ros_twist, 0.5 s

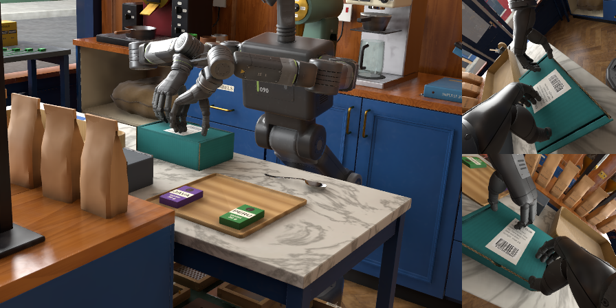R 526 -81 94, -4 9 -100, 100 0 -4, 39, tips 15 20 124, 21 74 125, 4 74 125, -12 75 122, -28 77 110. L 600 50 97, 6 7 -100, 1 100 7, 60, tips 15 -9 124, 22 -84 125, 4 -84 125, -13 -85 121, -28 -87 109. Base. Camera 2017 1187 603, -78 -55 -30, -59 81 5

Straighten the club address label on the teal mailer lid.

right_twist: {linear: {x: 0.002, y: -0.012, z: 0.051}, angular: {x: 0.00, y: 0.00, z: 0.00}}
right_gripper: {position: 0.041}
right_thumb: {thumb_x: 0.000, thumb_y: 0.000, thumb_z: 0.000}
right_index: {index_x: 0.000, index_y: 0.000, index_z: 0.000}
right_middle: {middle_x: 0.000, middle_y: 0.000, middle_z: 0.000}
right_ring: {ring_x: 0.000, ring_y: 0.000, ring_z: 0.000}
right_little: {little_x: 0.000, little_y: 0.000, little_z: 0.000}
left_twist: {linear: {x: 0.050, y: 0.023, z: 0.057}, angular: {x: 0.00, y: 0.00, z: 0.00}}
left_gripper: {position: 0.059}
left_thumb: {thumb_x: 0.000, thumb_y: 0.000, thumb_z: 0.000}
left_index: {index_x: -0.002, index_y: -0.004, index_z: 0.002}
left_middle: {middle_x: 0.000, middle_y: 0.000, middle_z: 0.000}
left_ring: {ring_x: 0.000, ring_y: 0.000, ring_z: 0.000}
left_little: {little_x: 0.000, little_y: 0.000, little_z: 0.000}
cmd_vel: {linear: {x: 0.000, y: 0.000}, angular: {z: 0.000}}
